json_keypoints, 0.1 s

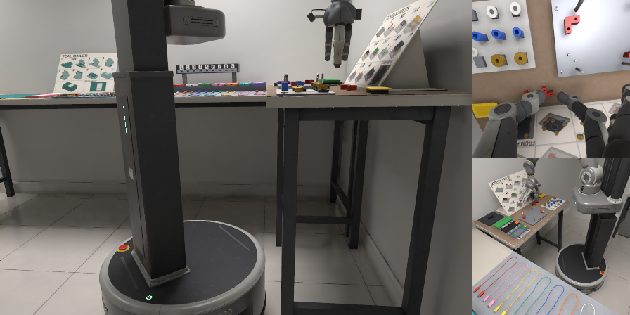R 484 -248 945, 1 1 -100, 73 68 1, 22, tips 0 -24 176, 30 125 157, 0 21 178, -30 124 158. Base. Camera -380 -998 909, 51 82 -26, 85 -53 -2
{"arm": {"points": [482.8, -249.0, 1065.0, 468.5, -262.4, 944.8, 498.9, -234.1, 945.2], "thumb": [0.0, -23.7, 176.2], "index": [30.3, 124.8, 156.6], "middle": [0.0, 21.2, 178.3], "ring": [-30.3, 123.7, 157.9]}, "base": [0.0, 0.0, 0.000]}

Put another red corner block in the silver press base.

{"arm": {"points": [465.8, -295.2, 1059.5, 455.9, -313.6, 939.5, 476.0, -276.7, 939.5], "thumb": [0.0, -23.9, 175.8], "index": [30.3, 124.9, 156.5], "ring": [-30.3, 124.5, 157.4]}}
